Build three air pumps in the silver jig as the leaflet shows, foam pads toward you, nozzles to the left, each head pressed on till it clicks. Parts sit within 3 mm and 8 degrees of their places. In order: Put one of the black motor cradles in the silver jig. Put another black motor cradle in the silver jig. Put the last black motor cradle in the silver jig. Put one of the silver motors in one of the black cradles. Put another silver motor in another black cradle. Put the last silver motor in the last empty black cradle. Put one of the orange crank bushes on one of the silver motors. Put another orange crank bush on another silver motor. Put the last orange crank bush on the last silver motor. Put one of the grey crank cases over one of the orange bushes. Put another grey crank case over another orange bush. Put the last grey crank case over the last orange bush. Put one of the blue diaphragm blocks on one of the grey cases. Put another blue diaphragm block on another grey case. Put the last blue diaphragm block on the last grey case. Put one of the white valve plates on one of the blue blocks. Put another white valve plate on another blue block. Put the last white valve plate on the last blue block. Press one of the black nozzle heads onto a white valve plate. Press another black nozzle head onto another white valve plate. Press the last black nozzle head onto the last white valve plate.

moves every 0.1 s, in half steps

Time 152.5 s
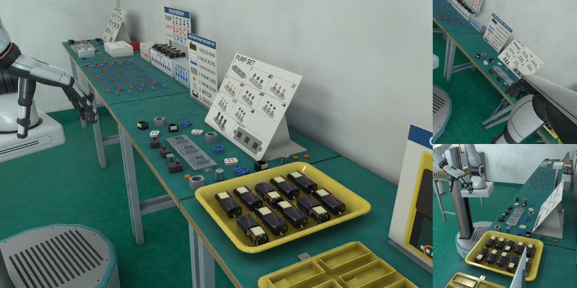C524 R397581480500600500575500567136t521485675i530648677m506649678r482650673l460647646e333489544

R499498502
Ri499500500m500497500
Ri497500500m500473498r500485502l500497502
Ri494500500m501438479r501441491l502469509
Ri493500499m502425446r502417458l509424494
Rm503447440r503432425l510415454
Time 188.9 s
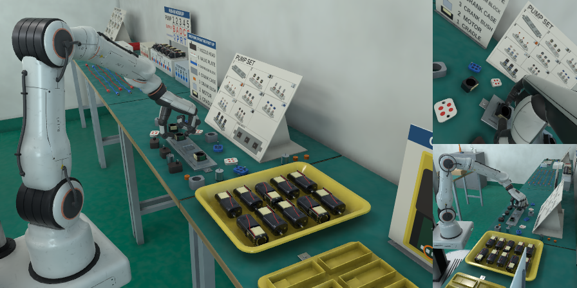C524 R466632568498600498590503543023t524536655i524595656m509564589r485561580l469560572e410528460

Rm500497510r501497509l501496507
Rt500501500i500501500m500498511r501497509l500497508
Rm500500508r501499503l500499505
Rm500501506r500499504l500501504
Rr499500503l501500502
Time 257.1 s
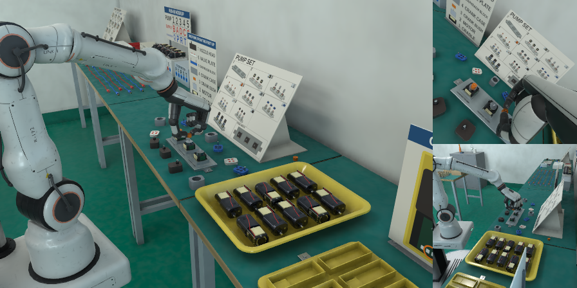C524 R477620542499600500583501556002t524550654i526582656m509564589r485561580l469559573e400526435

R496502541503522497500
R497504530501518498500
R498510514
R499514502
R501514498l500500499
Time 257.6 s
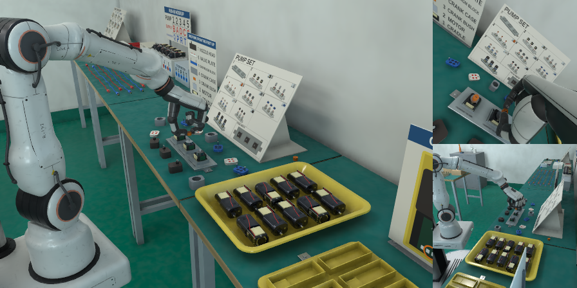C524 R476622549500600501590499544002t524550654i526582656m509564589r485561580l469559573e404526442

R501508498t500503499i500497499l501500500
Rt500502500i500498500m500499502r500499502l501499501
Rm500499504r500499503l501499503
Rm500499504r500499503l501499503
Rr500499502
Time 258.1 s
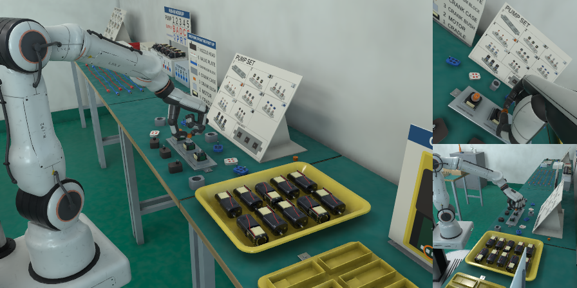C524 R476623549500600501589499545002t524550655i525583657m509563593r485560583l469558575e404526442

hold
R499500498
R497502497
R497504497
R499506498
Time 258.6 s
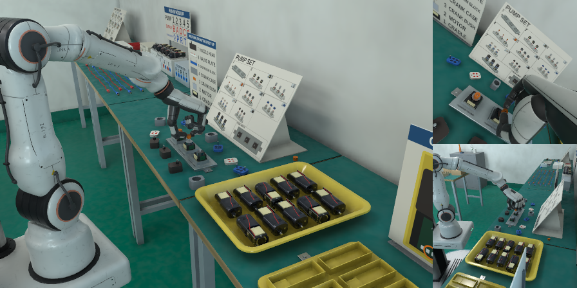C524 R476624549500600501589499545002t524550655i525583657m509563593r485559583l469558576e404526442

R501510498
R501512498
R499512498
R499508498
R501504498
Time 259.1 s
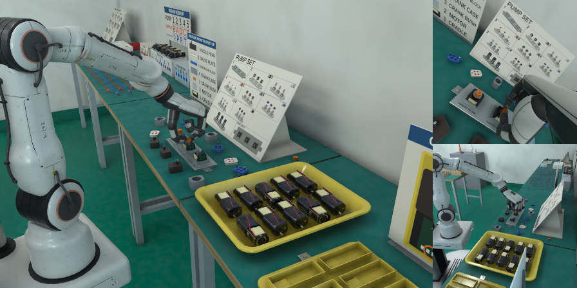C524 R475627549500600501589499545002t524550655i525583657m509563593r485559583l469558576e404526443

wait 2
Rt500502499m500500501r500500501l501500501
Rt500501500i500499500r500500501l501500500
Rt500499500i500501500m500500499r500500499l500500499
Rt500498500m500500499r500500499l500500499
Rt500498500i500502500
Rt500497500i500503500
Rt500495500i499506500m500500502r500499502l500500502
Rt500496500m500499507r500498506l501498504
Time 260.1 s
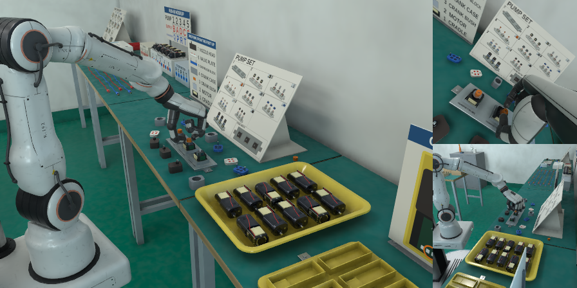C524 R476627549500600501589499545008t524546655i525587657m509562594r486559584l469557576e404526443

Rt500498500m500500508r500499507l502497504
Rm500500508r500499506l501498504
Rm500500503
Ri500499499m500500503r500500503l501500502
Rm500500502l501500502
Rm500500502l501500502
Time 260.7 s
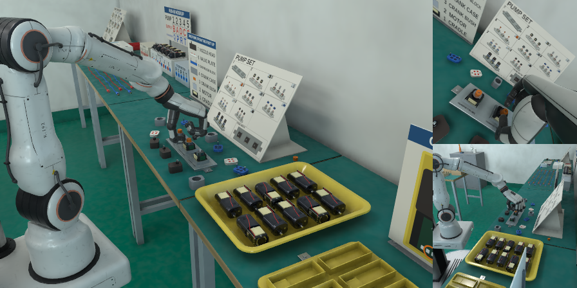C524 R476627549500600501589499545011t524543655i525590656m509561604r486557593l470555583e404526443

Rr500500501l500501502
R500496500
R501478498
R506460493
R526454483502498501500t500501500
R546460470502496501500
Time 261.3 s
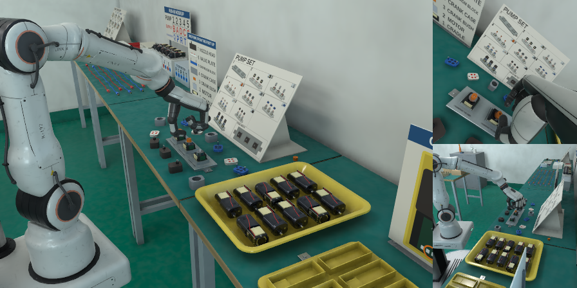C524 R478620547500600502589499545011t524544655i525590656m509561605r486557594l470555584e403526440

R569472458502492501500
R582484449502492501500
R589494445504492499500
R590496443504490499500
R590496443502490499500
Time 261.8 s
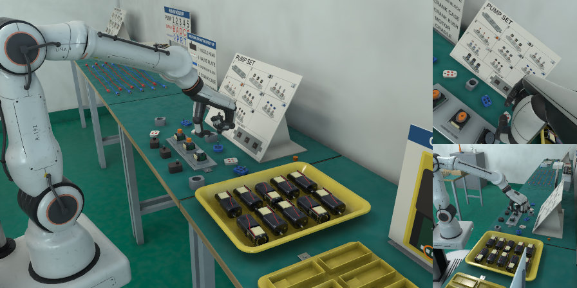C524 R499616534499600504585499553010t524544655i525590656m509561605r486557594l470555584e403526441

R590498443503492497500
R589502445503492497500
R589502445503490497500
R590502449502490499500
R593502452502490499500
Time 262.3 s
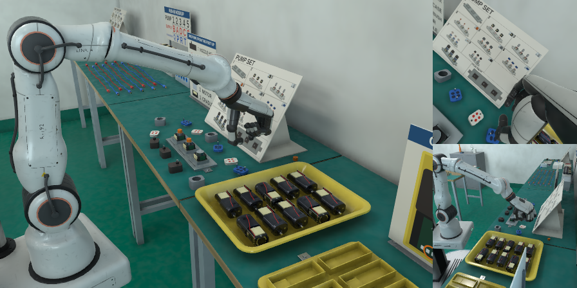C524 R524616520499600507579497561010t524544655i525590656m509561605r486557594l470555584e414527446

R596508464501488498500
R595512480501486498500
R594516500499484498500
R587518515497482497500
R573518528497482497500
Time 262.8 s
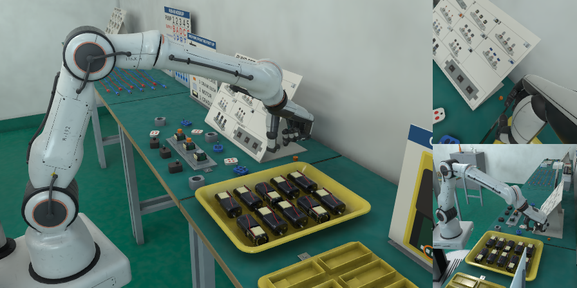C524 R550620517497600505569498572010t524544655i525590656m509561605r486557594l470555584e438534453

R563514533497484497500
R553512540497484495500
R541510545497484495500
R527506541497488495500
R515504534497492495500
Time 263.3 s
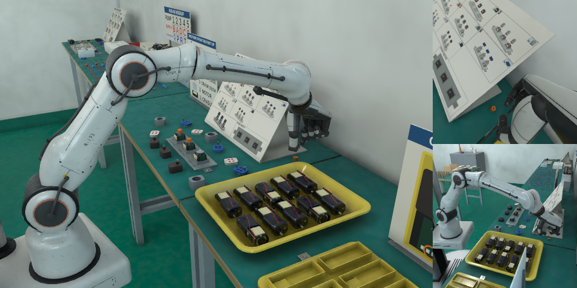C524 R564624527498600501557500582010t524544655i525590656m509561605r486557594l470555584e455545460

R506506516499496498500
R500510506501498498500
R498512499
R498508499
hold
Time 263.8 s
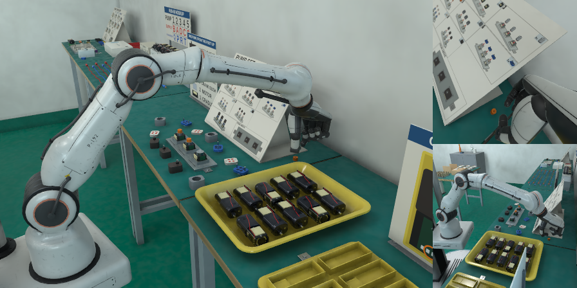C524 R565626529500600500555500583010t524544655i525590656m509561605r486557594l470555584e456547462

hold
hold
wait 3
R496496499
hold
hold
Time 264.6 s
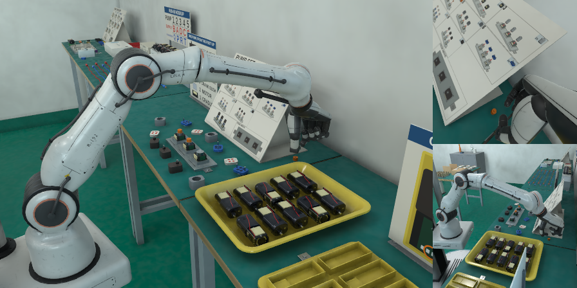C524 R565626529500600500556500583010t524544655i525590656m509561605r486557594l470555584e456546461

hold
R491510510
R486524521
R486540519
R491550508
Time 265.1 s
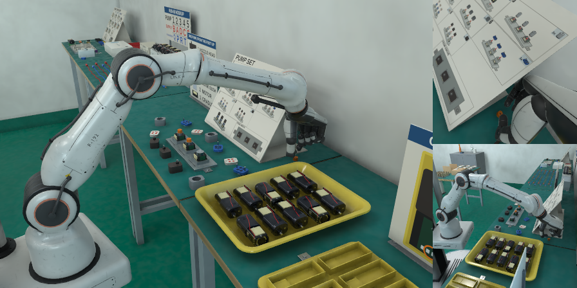C524 R563633533500600500555500583010t524544655i525590656m509561605r486557594l470555584e456547463

R496542501
R498526499
R499508498
R499502498
hold
Rt500502500i500498501
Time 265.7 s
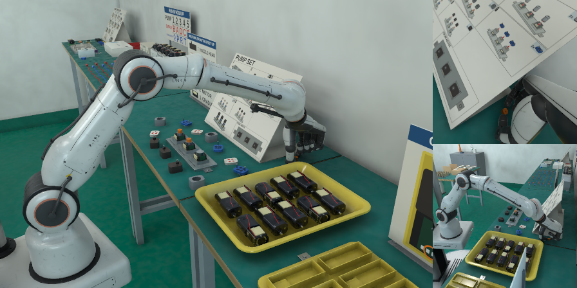C524 R563638533500600501556500583010t524544655i525590656m509561605r486557594l470555584e457548463

Rt500504500i500496501
Rt500504500
Rt500504499i500495500
Ri500495500
Rt500503500i500495500
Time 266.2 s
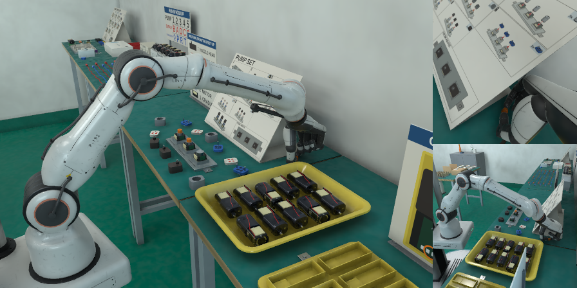C524 R563638533500600501556499583002t524549654i525584656m509561605r486557594l470555584e457548463

Rt500498500i500499500
Rt500501499i500498499m500500499r500500498l500500498
Rt501504497i501496498m500500495r500500496l501500496
Rr500500496l501501496
Rt501506498i501495498m500500495r500500496l501501496
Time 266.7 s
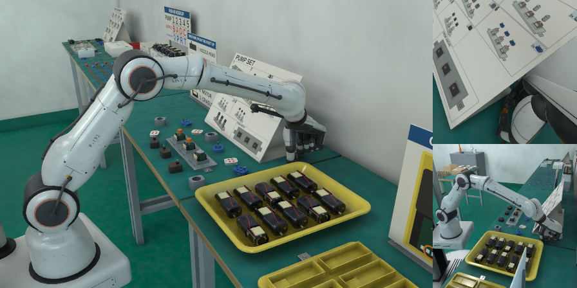C524 R563638533500600500556500583001t524550653i526583656m509561600r486557590l470556580e457548463

Rm500500496r500500496l501501496
Rm500500496r500501496
Rm500500496r500501496l500501497
Rm500500496r500501496l500501497
R498496499m500500496r500501496l500501497
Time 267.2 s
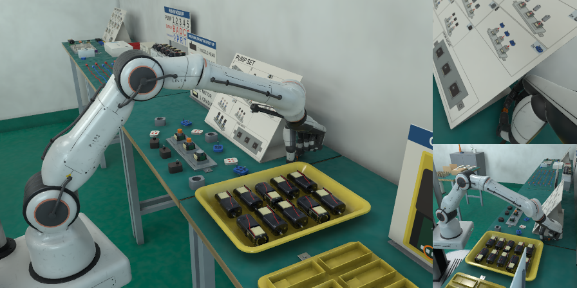C524 R563638533500600500556500583001t525550654i526583656m509562593r486558583l470558575e457548463

R499478496500502500500m500501496r499501496l500501497
R500458487500504500500
R493448467503510503500m500502498r499502498l500501499
R480454446507516506500
R455460439507522506500
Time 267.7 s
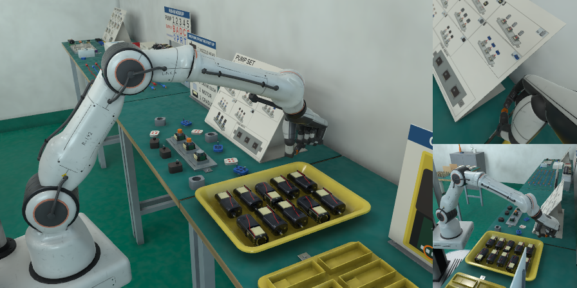C524 R560628525497600504563499577002t525550654i526583656m509564589r485560580l469559572e452543459

R431466442505524504500
R416472452501522502500
R404478464499520502500
R399482481498518501500
R395486496496516501500
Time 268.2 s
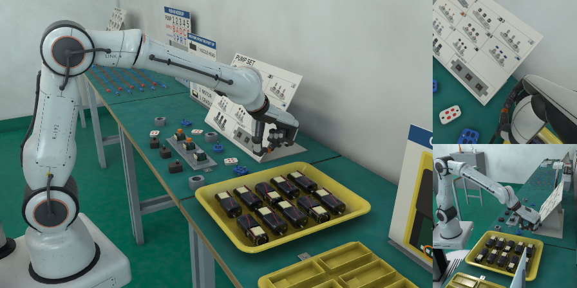C524 R536622515498600507578497562002t525550654i526583656m509564589r485560580l469559572e426529450

R397488511494514500500
R398492522494512500500
R398494528494512500500
R399496533494512500500
R405496533496510501500
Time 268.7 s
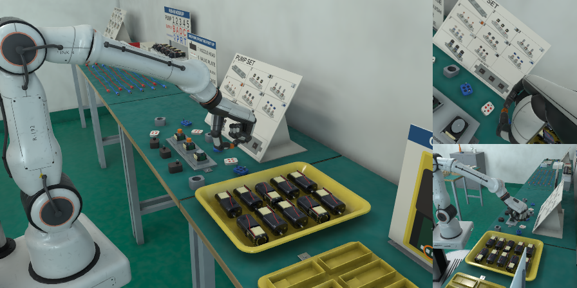C524 R508620521501600503586498552002t525550654i526583656m509564589r485560580l469559572e404526441

R409496532496508501500
R414498531496508501500
R419500528496508501500
R437502523498506501500
R456504516498504501500
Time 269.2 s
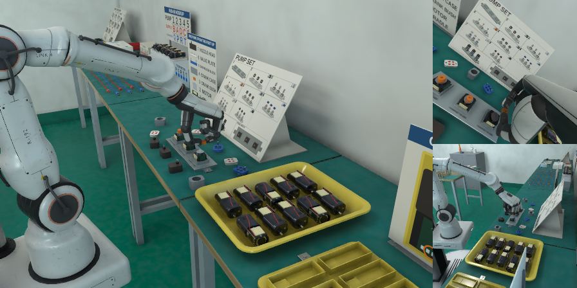C524 R488620528502600501589497545002t525550654i526583656m509564589r485560580l469559572e396527432

R477510508
R491514504
R499512502
R500508500
R501504498
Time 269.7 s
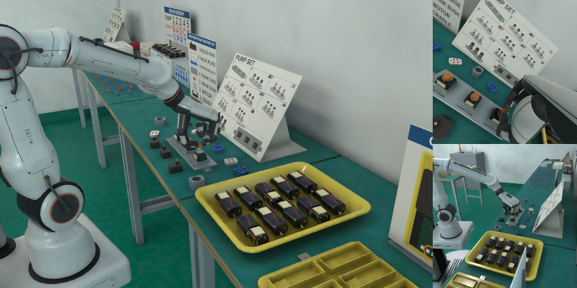C524 R486623528502600500590499544002t525550654i526583656m509564589r485560580l469559572e397527433

hold
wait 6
R501500498
R499502498
R499504498
R501506498
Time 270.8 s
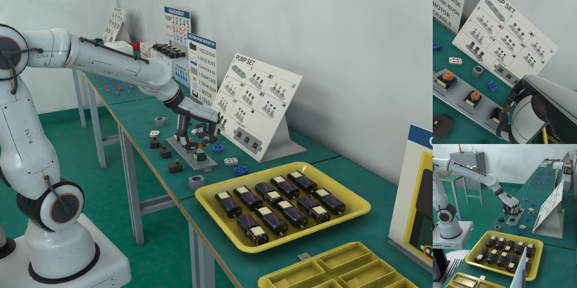C524 R486624528501600500590499545002t525550654i526583656m509564589r485560580l469559572e397527433

R501510498
R500512500
R500510500
R501510498
hold
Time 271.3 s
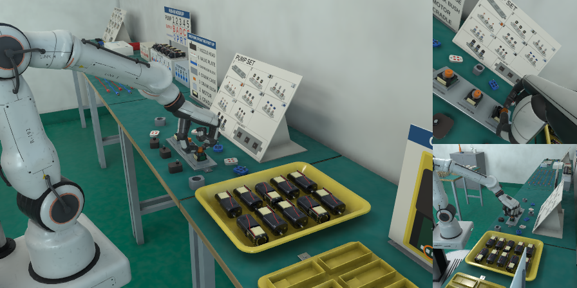C524 R486627528501600500590499545002t525550654i526583656m509564589r485560580l469559572e398526434

hold
hold
Rt501504499i501497499
Rt500501500i500499500
Rt500499500i500501500
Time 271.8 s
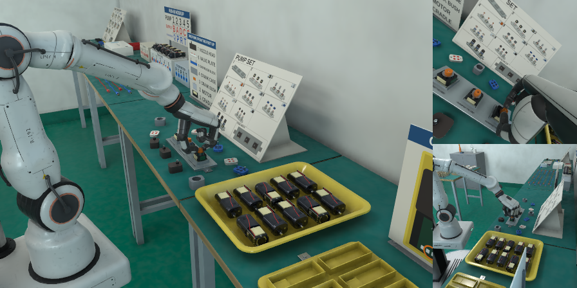C524 R486627528501600500590499545003t525550654i526583656m509564589r485560580l469559572e398526434

Rt500499500
Rt500498499i500502499
Rt500497500i499502500
Rt500497500i499503500
Rm500499505r500499502l501498503
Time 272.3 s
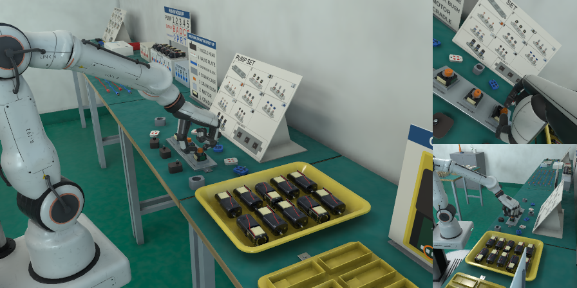C524 R486627528501600500590499545008t524546654i525587656m509564589r485560580l469559572e398526434

Ri500502500m500499508r501496505l501497504
Rm500500508r501498508l500497507
Ri500501501m499500508
Rm499499507r500500503l501500503
Rr499500503l501500502
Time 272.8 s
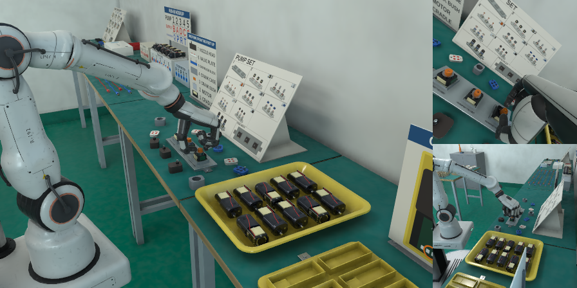C524 R486627528501600500590499545009t524545654i525589657m509562603r486557588l469556580e398526434

Rm500500503l501500502
Rm500500502r500500503l500500502
R500496500r500500503l500500503
R498478501m500500501r500500503
R496460507500502500500t500497501i499502500
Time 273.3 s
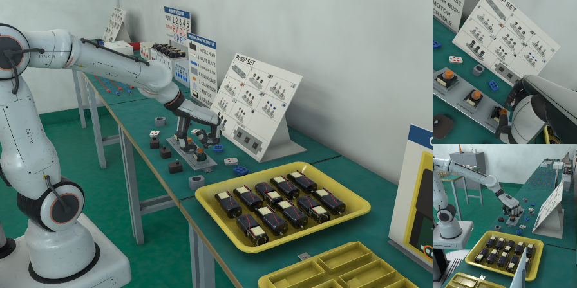C524 R486624529502600500590499544009t524545654i525589657m509561605r486557593l469556584e397527433

R486454527500506500500t500491500i499508499
R473464548499508502500t499486502i498513501
R460482572499512502500
R453496588499514502500i499505501
R450506594500514500500
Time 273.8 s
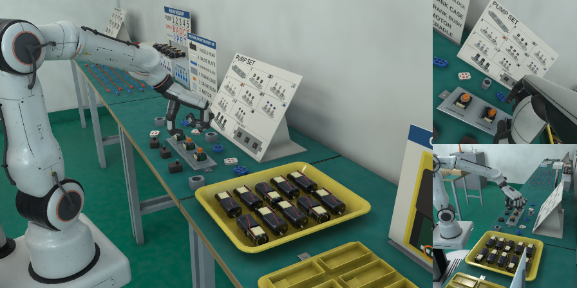C524 R476618546501600500594499534030t523531656i523602658m509562605r486557594l469556584e402526439

R450508592500514500500
R450508592499514502500
R450508594501514502500
R452510594501514502500
R452508592502514501500
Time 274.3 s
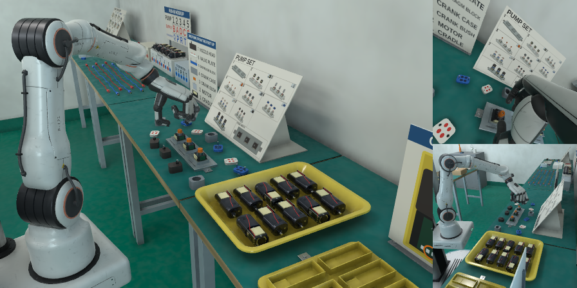C524 R464620570501600500598499521030t523531656i523602658m509562605r486557594l469556584e408528461

R452508592502514501500
R451506590501514502500
R454506587501512502500
R457506583502512501500
R462506574502512501500
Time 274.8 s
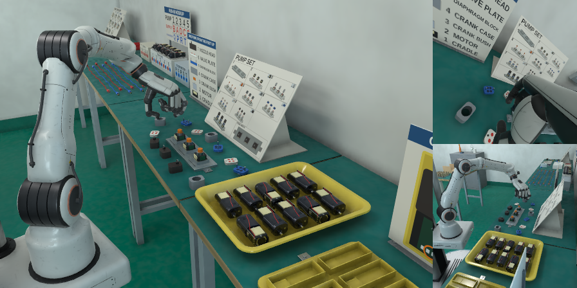C524 R451622595501600499600499507030t523531656i523602658m509562605r486557594l469556584e408539486

R466504567502510501500
R471502558502508501500
R473504548502506501500
R481502538502506501500
R486500525
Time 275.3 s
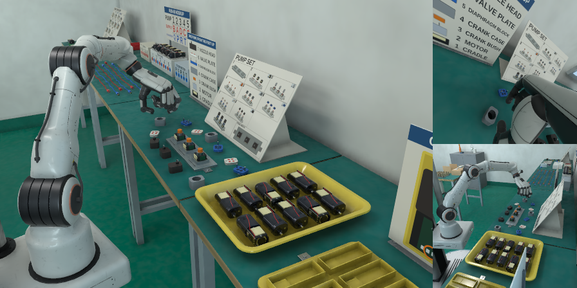C524 R443624611500600500600500498030t523531656i523602658m509562605r486557594l469556584e406551503

R492506512
R498512501
R501512498
R501506498
hold
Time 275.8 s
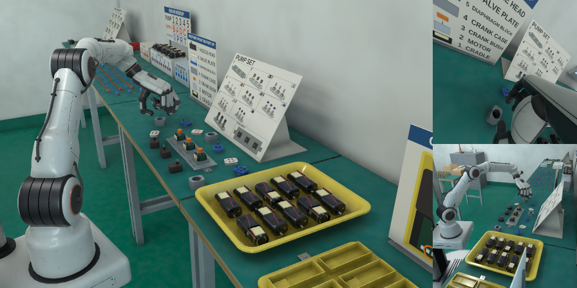C524 R442627612500600500600500499030t523531656i523602658m509562605r486557594l469556584e405553504

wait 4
R499496496
hold
hold
hold
R498504506
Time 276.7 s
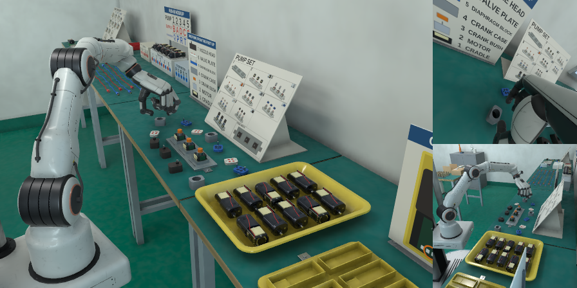C524 R442627612500600500600500499030t523531656i523602658m509562605r486557594l469556584e405552504

R496512513
R495528511
R497538503
R500532500
R501520498
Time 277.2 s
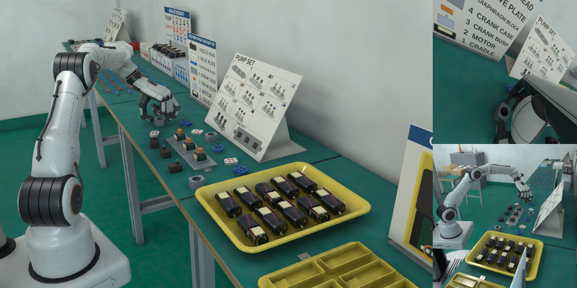C524 R441634615500600500600500499030t523531656i523602658m509562605r486557594l469556584e405556507

R499508498
hold
hold
Rt501508498i501497498
Rt501510498i501495498
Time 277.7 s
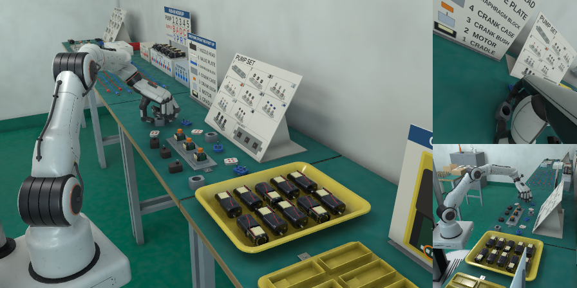C524 R441636615500600500600500499025t524535655i524600657m509562605r486557594l469556584e405556507

Ri501496499
Rt500501500i500499500
Rt500501499i501496499m500500499r500500499l501500499
Rt500506497i501492497m500500496r500500496l501501496
Rt501510496i502489496m500500495
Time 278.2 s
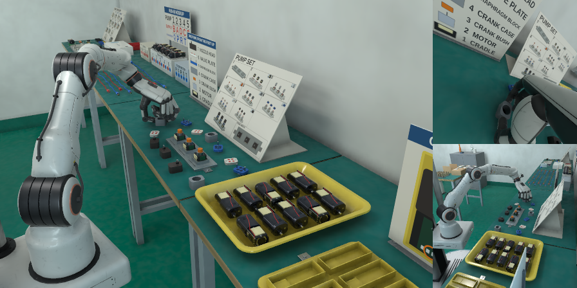C524 R441635615500600500600500499020t524539654i524597656m509562602r486557591l470556582e405556507

Rm500500495r500500496l501501496
Rt501510497i501490497m500500496r500500496l501501497
Rm500500496r500501496l501501497
Rm500500496r500501496l500501497
R501494496m500500496r500501496l500501497
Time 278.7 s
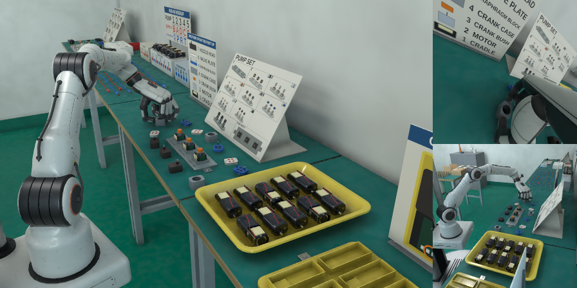C524 R441635615500600500600500499019t524539654i524597656m509562595r486558585l470558576e405556507

R502478494500502500500m501500496r500501496l500501497
R505460491500506500500m501500496r499501496l500501497
R511450478500514500500
R517454463500524500500m500501497r499502498
R522464454498530499500
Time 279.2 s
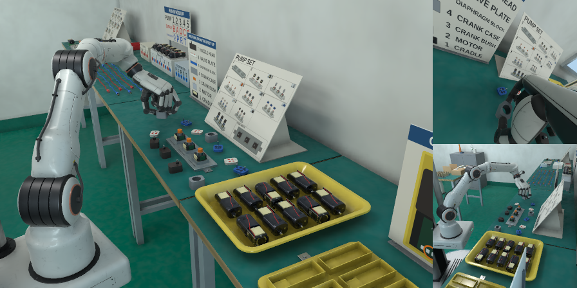C524 R444625609500600501599500485019t524539654i524597656m510563590r485560580l469559573e406554506

R523476450498534499500
R525482449498534499500
R526484447498534499500
R525486445498536501500
R524488447496536501500
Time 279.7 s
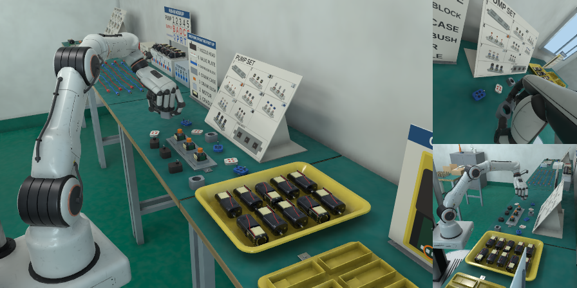C524 R450621595500600501589501454020t524539654i524597656m509563589r485560580l469559573e409551503

R525488449496534499500
R523488448496534499500
R524488447496534499500
R526490447498534499500
R526492447498534499500
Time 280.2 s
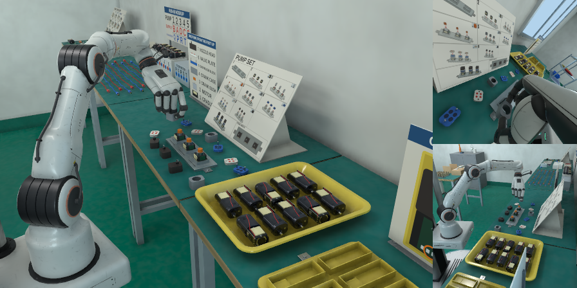C524 R457618582501600500569500428020t524539654i524597656m509563589r485560580l469559573e413550501

R526494447498536501500
R524496447498536501500
R523498448496532499500
R519502456496526499500
R513508468498520499500
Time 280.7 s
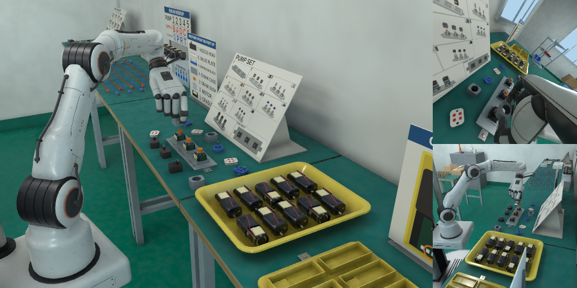C524 R463618570501600500546499411020t524539654i524597656m509563589r485560580l469559573e417548498

R509512482
R502514492498504501500
R499512496
R501508496
hold
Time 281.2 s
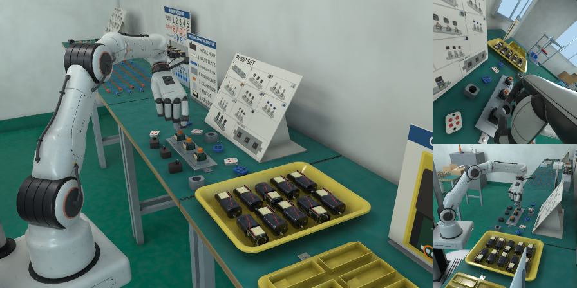C524 R464621569500600499543499410020t524539654i524597656m509563589r485560580l469559573e419548498

hold
hold
R501500498500498500500
R502506499
R502514499
R501520498
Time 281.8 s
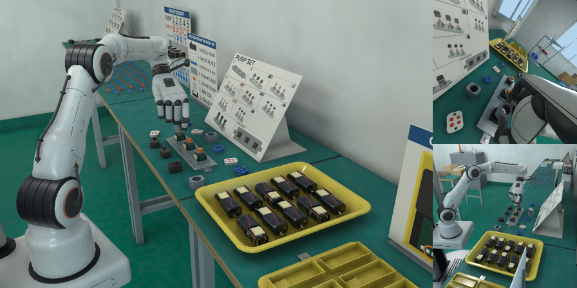C524 R465623569500600498544498410020t524539654i524597656m509563589r485560580l469559573e419549498

R501516498502498499500
R499510496
R499506496
R501508498
R501506498
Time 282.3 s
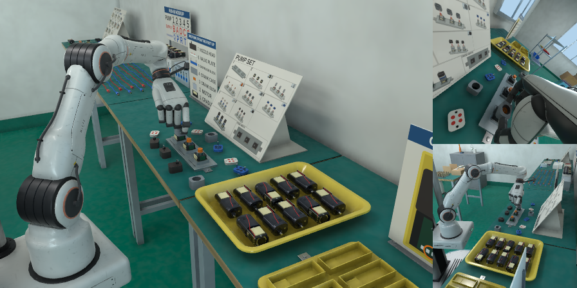C524 R465627569501600499544499410020t524539654i524597656m509563589r485560580l469559573e419548498

hold
hold
Rt501507498i501492498m500501500r500501499
Rt500502499i500497499r500500499
Rt500499500i500501500m500499500r500499500
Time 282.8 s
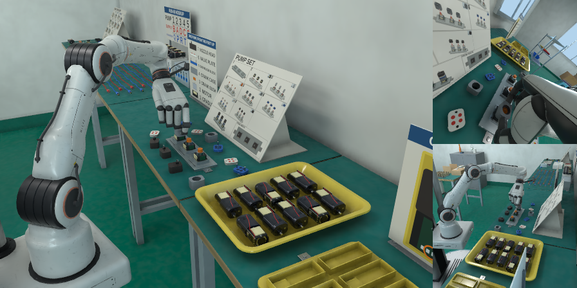C524 R465627569501600499544499410021t524538654i524597656m509564589r486560580l469559573e419548498

Rt500499500m500499500r500499500
Rt500499500i500502500
Rt500498500i500502500r500501500
hold
hold
R499498498t500498500m500499506r500498503l501498503
